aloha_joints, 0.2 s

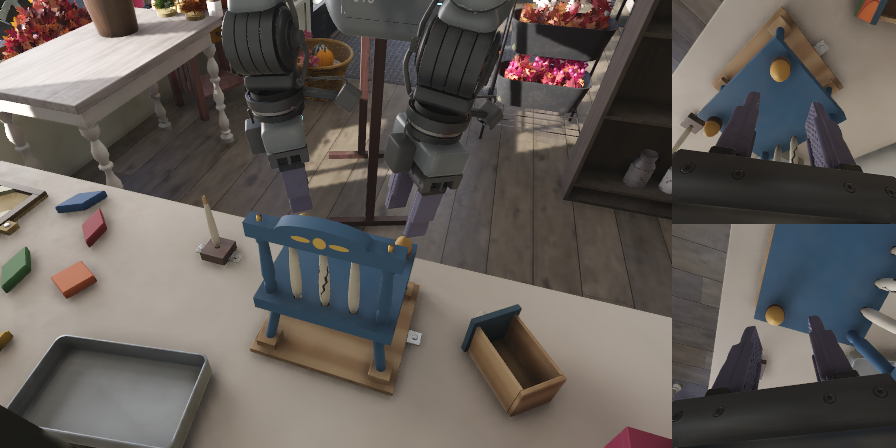R joints 123 22 -126 119 -48 18 -113, 399 -69 212, -3 13 -99, 88 47 3, 48. L joints 117 28 -117 123 -59 9 131, 400 85 214, 6 -13 -99, 79 61 -3, 47. Torso joints 476. Base. Camera 830 139 587, -69 -25 -68, -33 94 -1
[2.044, 0.491, -2.043, 2.150, -1.025, 0.153, 2.291, 0.50, 2.148, 0.376, -2.192, 2.081, -0.846, 0.312, -1.965, 0.51, 0.476, 0.000, 0.000, 0.000]

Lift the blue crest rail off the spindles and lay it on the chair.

[2.077, 0.605, -2.018, 2.167, -0.967, 0.169, 2.143, 0.50, 2.160, 0.489, -2.159, 2.041, -0.807, 0.412, -1.983, 0.51, 0.476, 0.000, 0.000, 0.000]
